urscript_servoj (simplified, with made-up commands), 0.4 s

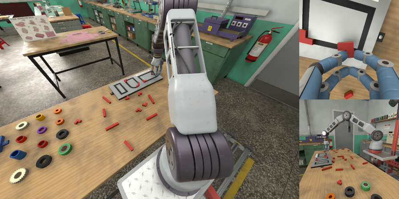R joints 31 51 77 1 50 42, 858 -354 63, 2 0 -100, 28 -96 1, 8, tips 18 -9 146, 18 15 146, -18 5 145, -18 -6 145. Torso joints 423. Base. Head -36 47. Camera 270 143 574, 55 -40 -74, -59 -81 0
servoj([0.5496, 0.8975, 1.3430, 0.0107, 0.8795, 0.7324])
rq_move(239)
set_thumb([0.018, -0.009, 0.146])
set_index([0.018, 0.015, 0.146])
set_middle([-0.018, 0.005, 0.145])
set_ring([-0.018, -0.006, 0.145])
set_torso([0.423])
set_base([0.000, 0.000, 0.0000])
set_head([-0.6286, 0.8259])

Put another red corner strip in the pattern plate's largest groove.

servoj([0.5202, 1.0868, 0.9803, 0.0258, 1.0316, 1.0527])
rq_move(255)
set_thumb([0.018, 0.003, 0.141])
set_index([0.018, -0.002, 0.139])
set_middle([-0.018, -0.008, 0.139])
set_ring([-0.018, 0.007, 0.139])
set_base([0.000, 0.000, -0.0002])
set_head([-0.6267, 0.8261])
